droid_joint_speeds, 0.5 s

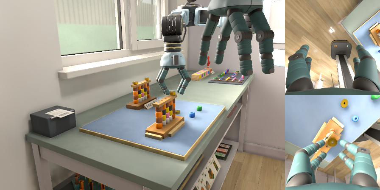R joints 106 57 -111 121 -85 75 69, 410 -184 149, 1 9 -100, -99 14 0, 35, tips 18 -26 131, 19 25 131, -19 24 131, -19 -25 131. L joints 114 48 -97 105 -72 97 -33, 446 185 289, 0 0 -100, 0 -100 0, 112, tips 19 66 131, 19 -66 131, -19 -66 131, -19 66 131. Torso joints 638. Base. Camera 684 526 337, -21 -94 -26, -97 23 -4

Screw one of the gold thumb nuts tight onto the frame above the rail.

[-0.06, 0.00, 0.07, -0.01, 0.06, 0.18, -2.02, 0.69, 0.000, 0.000, 0.000, 0.000, 0.000, 0.000, 0.000, 0.000, 0.000, 0.000, 0.000, 0.000, 0.00, 0.00, 0.00, 0.00, 0.00, 0.00, 0.00, 0.00, 0.000, 0.000, 0.000, 0.000, 0.000, 0.000, 0.000, 0.000, 0.000, 0.000, 0.000, 0.000, 0.001, 0.000, 0.000, 0.000]
